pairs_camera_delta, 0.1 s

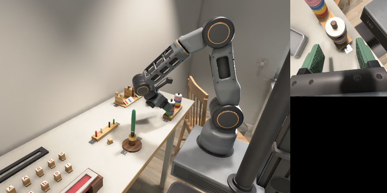R 91 40 866, 57 48 67, 53 40 -74, 66. Base. Camera 494, 7 -90 -44

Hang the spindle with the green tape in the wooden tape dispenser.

position x=+1 y=+3 z=+2 rotation rx=+0.0 ry=+0.4 rz=-0.5
